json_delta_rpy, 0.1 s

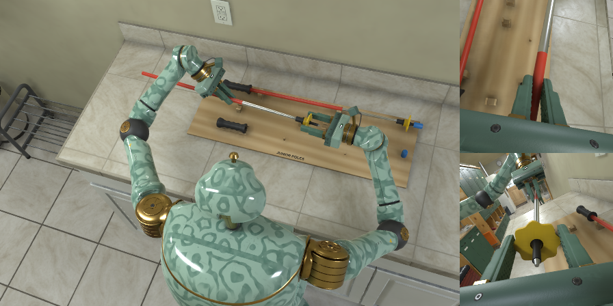R 529 -76 201, 10 100 -2, 97 -10 -21, 56. L 556 201 196, -9 -67 -74, -99 10 4, 13. Base. Camera -293 -273 1523, 42 26 -87, 33 -94 -13

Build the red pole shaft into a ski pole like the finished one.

{"right": {"rotation": {"roll": 1.0, "pitch": 12.2, "yaw": -0.2}, "grip": 0.42}, "left": {"position": {"x": -0.2, "y": 0.0, "z": -0.7}, "rotation": {"roll": -0.1, "pitch": -2.2, "yaw": 0.2}, "grip": 0.00}}
